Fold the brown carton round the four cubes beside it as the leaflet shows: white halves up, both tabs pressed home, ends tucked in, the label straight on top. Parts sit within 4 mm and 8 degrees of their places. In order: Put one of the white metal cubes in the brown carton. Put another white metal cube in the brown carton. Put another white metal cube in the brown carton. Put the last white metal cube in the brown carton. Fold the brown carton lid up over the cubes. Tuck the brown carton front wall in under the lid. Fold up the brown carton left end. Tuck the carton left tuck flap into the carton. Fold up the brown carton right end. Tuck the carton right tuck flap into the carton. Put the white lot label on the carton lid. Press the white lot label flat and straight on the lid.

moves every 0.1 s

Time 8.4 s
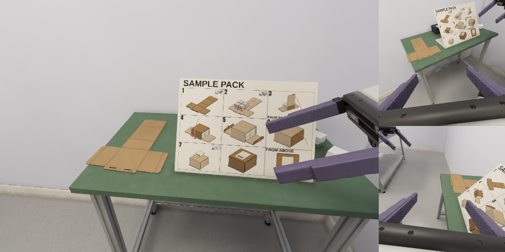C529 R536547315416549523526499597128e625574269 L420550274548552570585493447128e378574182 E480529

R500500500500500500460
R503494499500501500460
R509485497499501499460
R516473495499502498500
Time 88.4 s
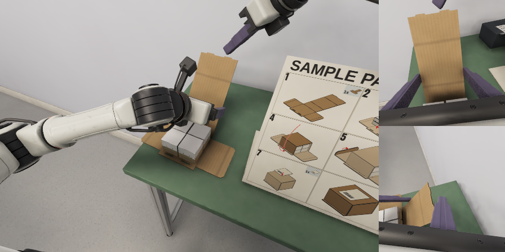C546 R526558381458577549577501564000e587515280 L511588358538558572588500453111e413571303 E514546

R488522515
R491516511
R494510507
R497504503
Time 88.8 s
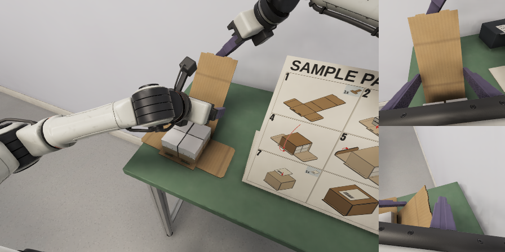C546 R522564385458577549577501564000e581520284 L511588358538558572588500453111e413571303 E514546

hold
R500500500
hold
L499500499501500500517
hold
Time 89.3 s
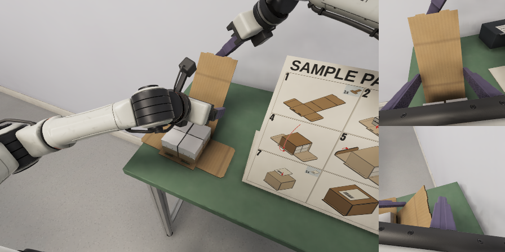C546 R522564385459577549577500564000e581520284 L511588358539557573588500453111e413571303 E514546

hold
L500500500
hold
R500501499
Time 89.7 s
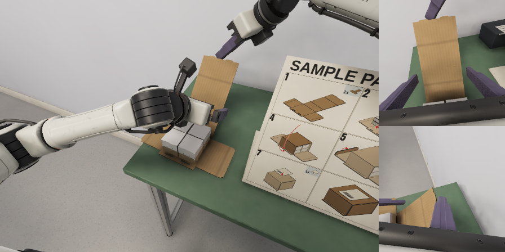C546 R522564386459576550577500564000e581520284 L511588358539557573588500453128e413571303 E514546

L499499499
L494494494499500501500
L487489489498500501500
L478488493496500502500
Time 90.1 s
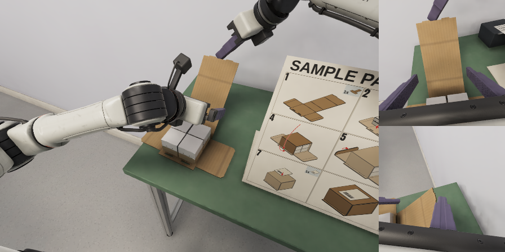C546 R522564386458576550577500564000e581520284 L507585354538559571588500453128e411570303 E514546

L470490501494500503500
L466491506492500504500
L465492507491500505500
L466492507491500505500
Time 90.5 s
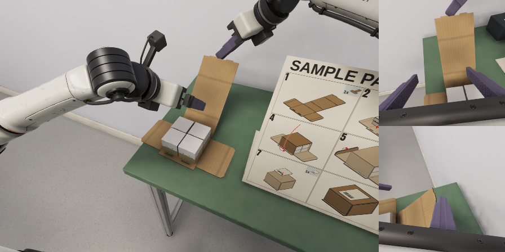C546 R522564386458576550577500564000e581520284 L492581357534569564588500453128e401563301 E514546

L466492507492500505500
L465491507492500505500
R499502498 L465491507492499504500
R497501495 L466492507492499504500
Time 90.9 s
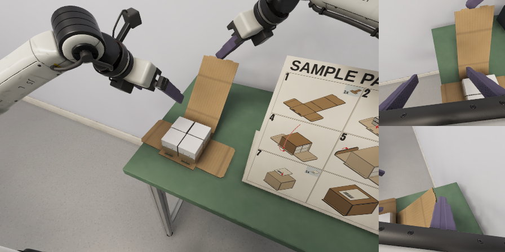C546 R522564386459576550577500564000e581520284 L477578360529578555588500453128e394556298 E514546

R495499490 L468493506492500504500
R492498484 L476494504494500504500
R490498480 L485496503496500503500
R488499479e509487492 L492498502
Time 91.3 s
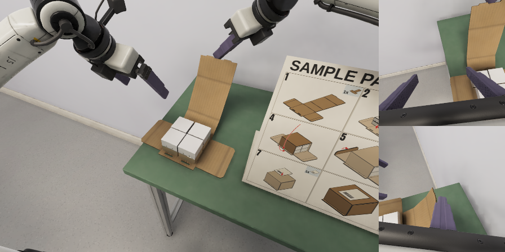C546 R519561380459576550577500564000e585517282 L468575361526584548588500453128e391552297 E514546

R488499479
R488497477
R487496475
R486496474
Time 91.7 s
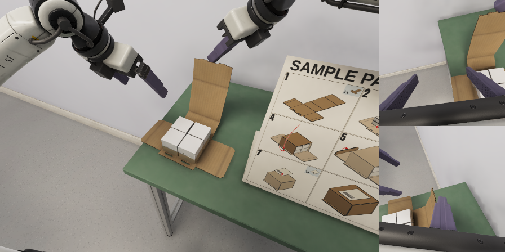C546 R514559370459576550577500564000e588511278 L467575361526584548588500453128e391552297 E514546

R484497472
R484497470
R485497470
R485498471500500500500
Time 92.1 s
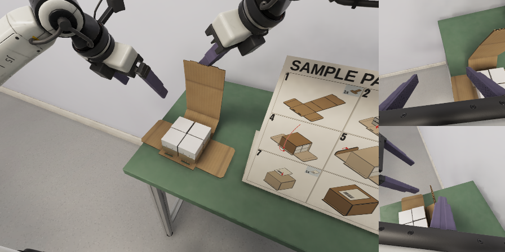C546 R508557359459576550577500564000e591505274 L467575361525584548588500453128e391552297 E514546

R485500471
R485501471500500501500
R486502471501500501500
R486504470
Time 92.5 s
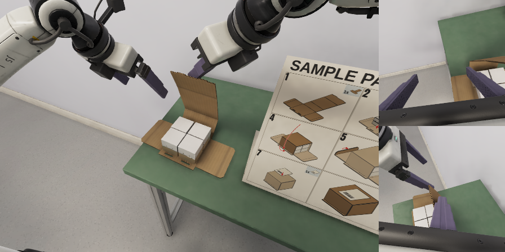C546 R501558344458575551577500564000e592499270 L467575361525584548588500453128e391552297 E514546

R486505470500501500500e496485492
R486508472501501501500e494485493
R487512473501501501500
R488515474
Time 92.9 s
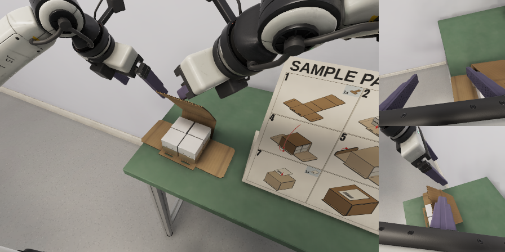C546 R495562332458574553578500562000e590493267 L468575361525584548588500453128e391552297 E514546

R488517475500501501500
R489518476501501501500
R490520477501500501500
R492523480501501501500
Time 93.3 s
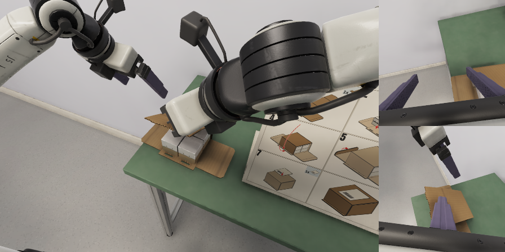C546 R491570322457572555579500561000e587492268 L467575361525584548588500453128e391552297 E514546

R493526483e491510511 L501500499
R494528485501501501500e491514513 L502501496497500501500
R495527487 L504502491494500503500
R496522490 L507502485490500506500
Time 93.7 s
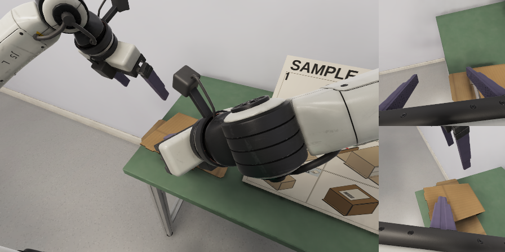C546 R488581315457571556580500560000e584498274 L469576358523588542588500453128e393552299 E514546

R497514493500500500500 L510502479487500507500e522489518
R499507496 L511502476486500508500e521486517
L512502476486500508500e522484516
L515502477487500507500e523484515
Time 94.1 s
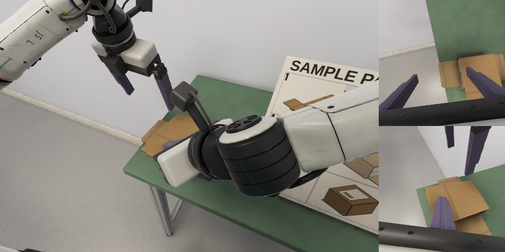C546 R488584314457571556580500560000e583502276 L473577350513596526588500453128e402546306 E514546

L518503479489500506500e522485513
L521504480491500505500e520482511
L524504480493500503500e518480509
Re500501500 L525504480494500503500e519480508
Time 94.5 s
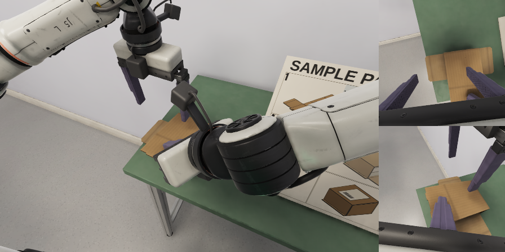C546 R488584314457571556580500560000e583501276 L482578341506599512588500453128e411538311 E514546

L526504481494500503500e520480507
L526504482494500503500e521479506
L523504482494500503500e521484505
L518503486495500502500e519490504
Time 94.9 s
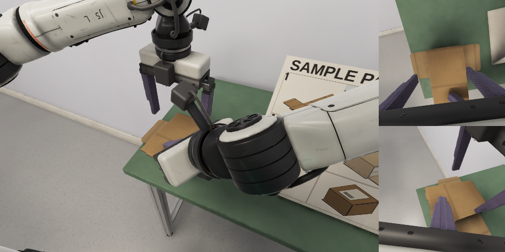C546 R488584314457571556580500560000e583501276 L494580332500600502588501453128e421530314 E514546

L512502492497500501500e511495502
L506501496e505498501
hold
hold
hold
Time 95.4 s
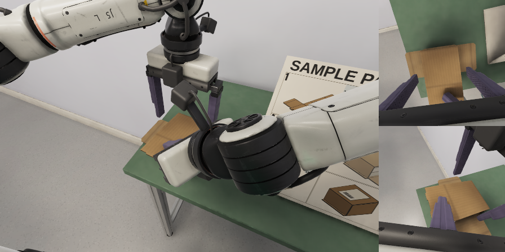C546 R488584314457571556580500560000e583502276 L496581330500600500588500453128e425529315 E514546

L500504500
L499509500
L499515500
L499520499
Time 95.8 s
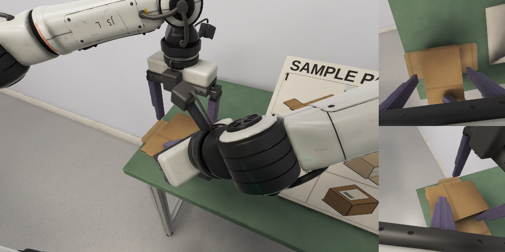C546 R488584314457571556580500560000e583502276 L496584330500600500588500453128e424531315 E514546

L500522499
L500522500
L500517500
L500511500
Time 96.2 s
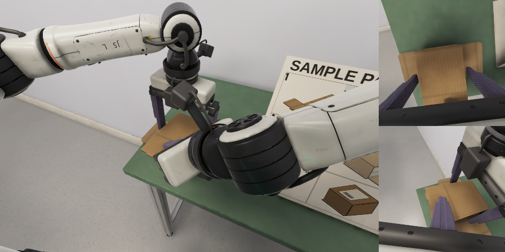C546 R488584314457571556580500560000e583502276 L496594330500600500588500453128e423535315 E514546

L500505500
hold
hold
L500500500500500500473
hold
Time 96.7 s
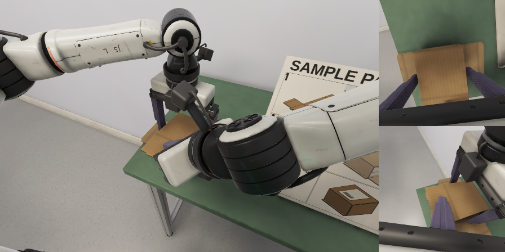C546 R488584314457571556580500560000e583502276 L496595330500600500588500453128e423536315 E514546

hold
hold
hold
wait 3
R498498497 L500499501499500500500
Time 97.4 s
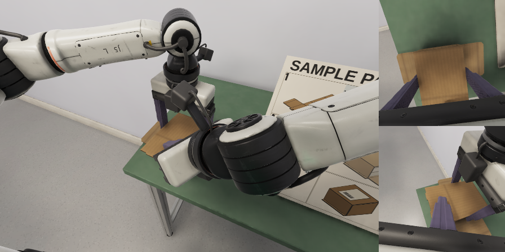C546 R488584314457571556580500560000e583502276 L496595330500600500588500453111e423536315 E514546

R496496494 L501499501
R495498492 L501499502499500500500
R496502492 L501499503499500500500
R497510494e494505505 L501499503499500500500
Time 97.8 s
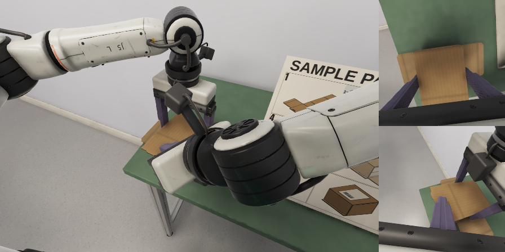C546 R486583312457571556580500560000e582501276 L496595330499600499588500453111e424535315 E514546

R499516498e495508506 L501499501499500500500
R500519500
R501519502
R503519505
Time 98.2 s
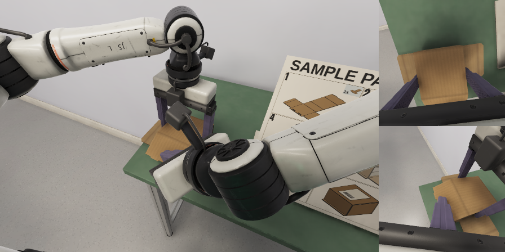C546 R486590311457570557580500560000e580506279 L497594331499600499588500453111e424535315 E514546

R504517507
R506516509 L500499500
R507514512e504508502
R507511512e504506501 L500500500500500499500
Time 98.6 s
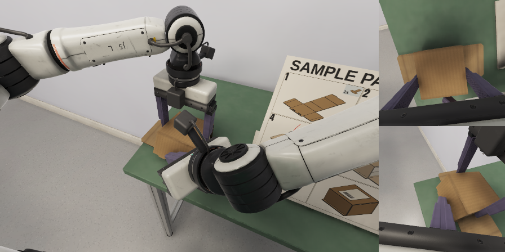C546 R488597315457571556580500561000e582511281 L497595331499600498588500453111e425535315 E514546

R506508510e504504500 L500501500502500499500
R505506508 L500501499502500498500
R504504506 L500501500502500498500
R503503505
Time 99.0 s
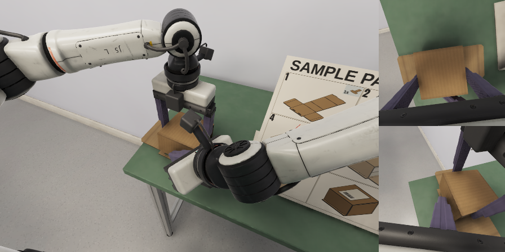C546 R489599318457571556579500561000e583513281 L497595331501600502588500453111e423536315 E514546

R503503505
R502503503 L500500499501500499500
R501503501 L500501499
R501504500 L500501500502500499500
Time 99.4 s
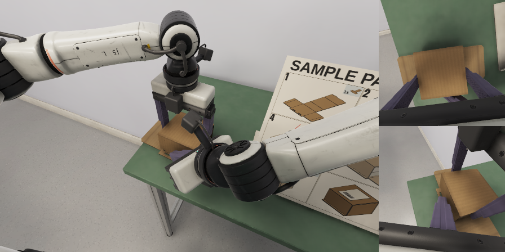C546 R490600319457571556579500561000e584514281 L497596331502600504588500453111e422536315 E514546

R500505499
L500500499501500499500
R500502500
L500500500
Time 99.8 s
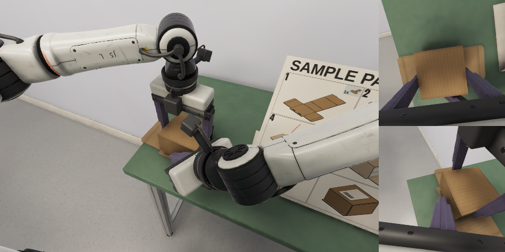C546 R490601318457571556580500560000e583515282 L497596331503600506588500453111e421536315 E514546

R500501500 L500501500501500499500
L500502500503500498500
L500502500504500497500
L501502501504500497500
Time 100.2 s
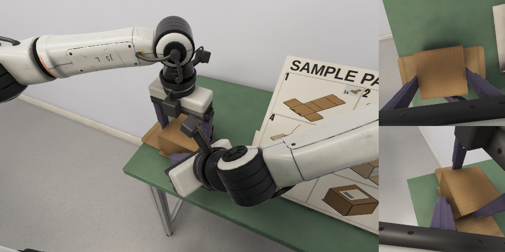C546 R490602318457571556580501560000e583516282 L497597331505599510588500453111e420537314 E514546

L501502501505500497500
L501502501504500497500
L501503501503500498500
hold
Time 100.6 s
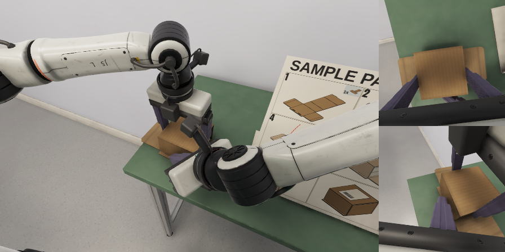C546 R490602318457571556580500560000e583515282 L497597332507599514588501453111e418537314 E514546

hold
R499498499 L501502501501500499500
R497497496 L501501501500500500500
R496494492 L501500501499500500500
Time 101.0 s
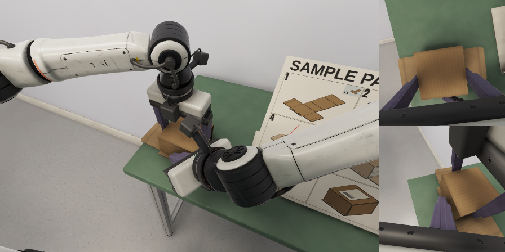C546 R489601317457571556580500560000e583515282 L497597332507599514588501453111e418537314 E514546

R495490490e495491499 L500500501498500500500
R496481493e496482495 L498500499498501500500
R498474496e499476491 L495501498499502500500
R499471497e501474488 L489501495499504500500
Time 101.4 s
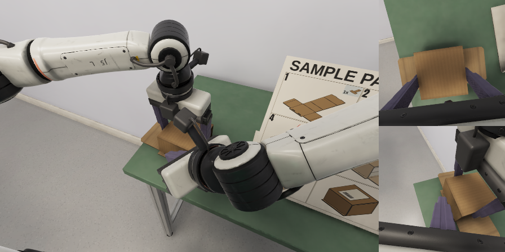C546 R488593314457571556580500560000e582508280 L496597331506599513588501452111e418537314 E514546

R498472497e501476488 L485501494499505500500
R498478499e501483491 L484501493499505500500
R499486499e501489494 L484501493499505500500
R499493497e500494496 L484501493499505500500
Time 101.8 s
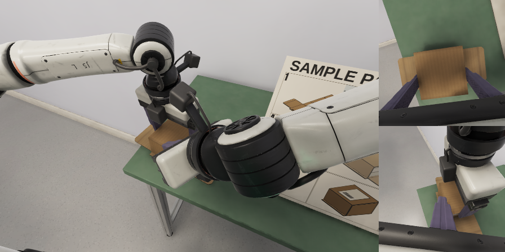C546 R487584313457571556580500560000e582500276 L491597329508599512583501445111e411537311 E514546

R498496494e499497498 L485501493499505500500
R497497489e497497499 L488501495499504500500
R496496484e496496500 L492501496499502500500
R497496484e495495499
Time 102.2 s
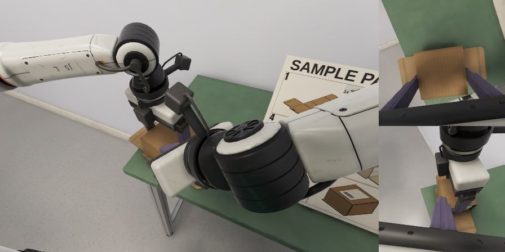C546 R486582309457571556580500560000e581499275 L486597327508599512580501440111e406537309 E514546

R497497485e495495499 L498501499
R497498488
R498499492
R499499497
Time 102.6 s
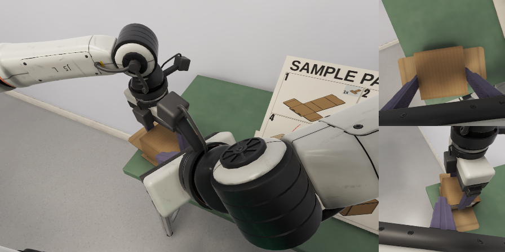C546 R485581304457571556580500560000e580497275 L486597327508599512580501440111e406537309 E514546

hold
hold
hold
L499501499499500500517
hold
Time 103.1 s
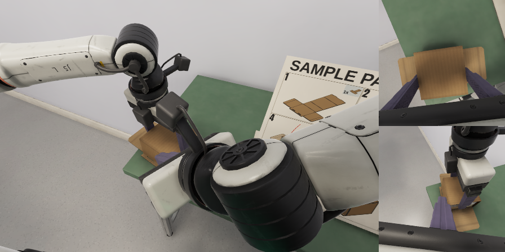C546 R485581303457571556580500560000e579497275 L486597327508599512580501440111e406537309 E514546

hold
hold
L500496500
L500490500
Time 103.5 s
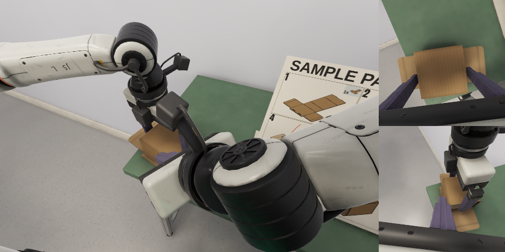C546 R485581303457571556580500560000e580497275 L485596326508599511580500440128e406537309 E514546

L500482501500501500500
L499475501500503500500
L498470502500506500496
L496469504500509500500
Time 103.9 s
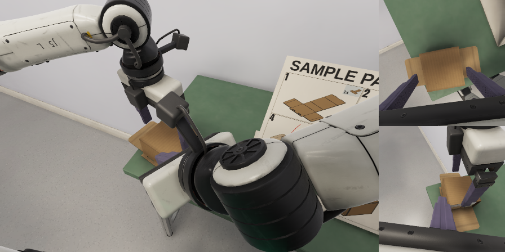C546 R485581303457571556580500560000e580497275 L485585327509599511576500435128e406533309 E514546

R502501507500498500540 L495469505500513500500
R506501520500495500540 L494468506500516500500
R511502533500491500540e523504493 L494468507500518501500e499485497
R514504542500488500540e521500490 L493468507500518501500
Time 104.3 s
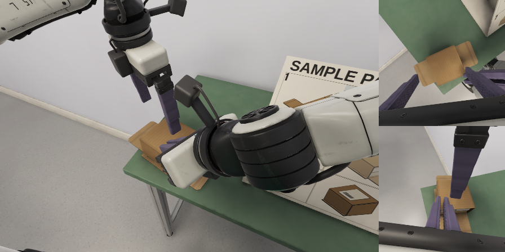C546 R488582314452571552573500568019e586499273 L482571330511599508557500418124e405528308 E514546

R516506539500487500540e516498490 L493469507500518500500
R517509524500486500540e511495491 L493470507500518500500
R514508510500489500540 L493474507500518500500e501483497
R507503503501495500540 L493481507500518500500e500486497
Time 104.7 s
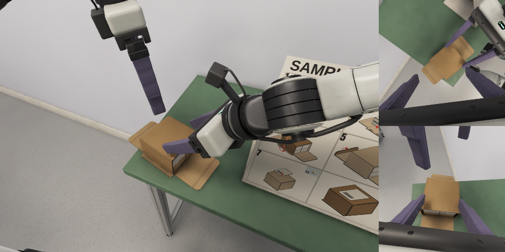C546 R495585323444571543561500580099e590496269 L479558333513599505533500405124e405522307 E514546

R501501500500499500539 L492489507500518500500e499491497
R499500500500500500500 L493496507500518501500e498493497
L493503507500518500500e498496498
L493511507500518500500
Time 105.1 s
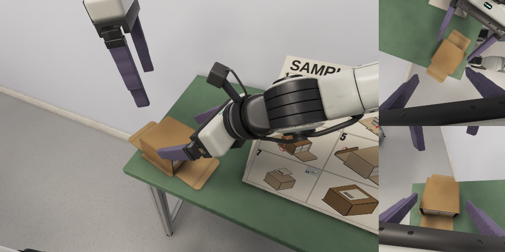C546 R494585323443571543560500580128e591496269 L476557336514599500505500400124e404519305 E514546

L492520507500518500500
L492528507500518500500
L493533507501518500500
L493538507501518500500
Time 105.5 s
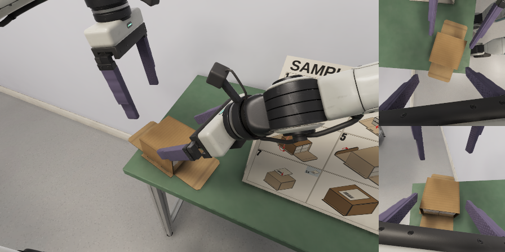C546 R494585323444571543560500580128e591496269 L473570339514599497477500403124e402525305 E514546

L492541507500518500500
L492542507500518500500
L492541507500518500500
L493540507500518500500
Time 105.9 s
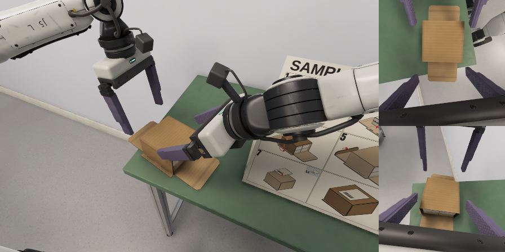C546 R494585323444571543560500580128e591496269 L469589342512599493451500413124e400533305 E514546

L494534506500515500500
L495524504501510500500
L497513502501506500500
hold
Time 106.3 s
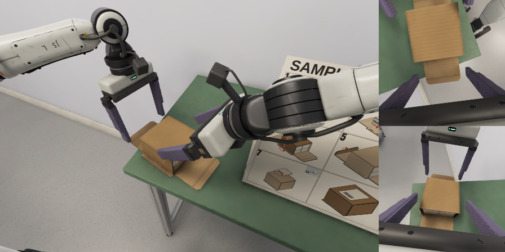C546 R494585323444571543560500580128e591496269 L467598343511599492440500420124e399538305 E514546

L500501501
hold
hold
R500503500 L500502500501500501500
R499507501 L500505500502500503500e500497500
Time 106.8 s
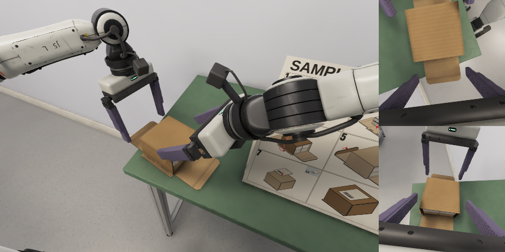C546 R494585323444571543560500580128e591497270 L467598344511599492440500420124e399538305 E514546

R498511502 L500510499503500505500
R497514502500499500500 L500513499504500506500
R497517502 L500514500504499506500
R497519502 L500512500504500504500
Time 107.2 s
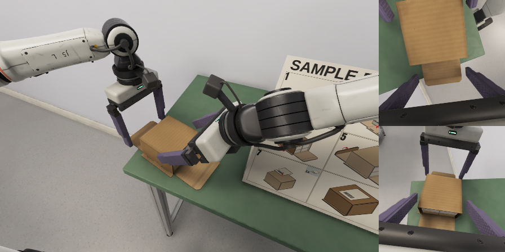C546 R493591324443571542560500580128e591504273 L467603343502600498440499420124e401538306 E514546

R498519502 L499510500503500503500
R498517502 L499508500
R498512501e498513506 L500506500
R498508501e500505503
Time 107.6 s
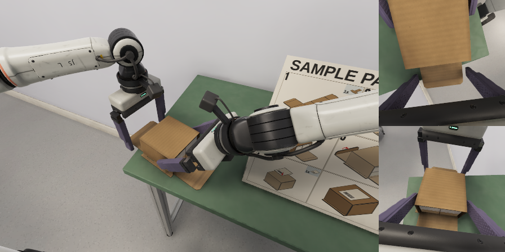C546 R492598325443571542560500580128e592512277 L467607343500600500440500420124e402539306 E514546

L500502500
hold
R500500500
R500500500500500500478 L500502500499500500478
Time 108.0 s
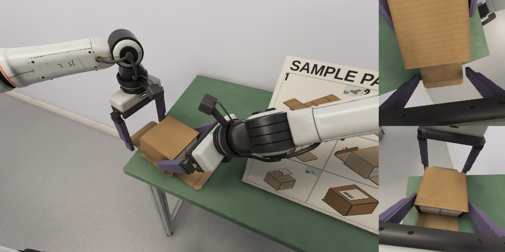C546 R492599325443571542560500580128e592513277 L467607344500600501440501420123e402539306 E514546

hold
hold
hold
hold
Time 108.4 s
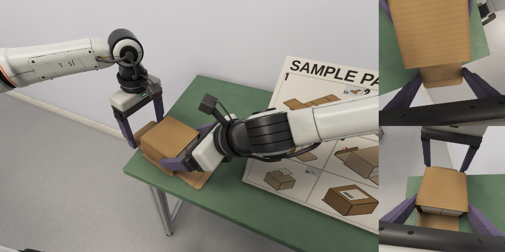C546 R492599325443571542560500580114e592513277 L467607344500600501440501420106e402539306 E514546

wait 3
L499498498
L500495498
L501490498
L503485497
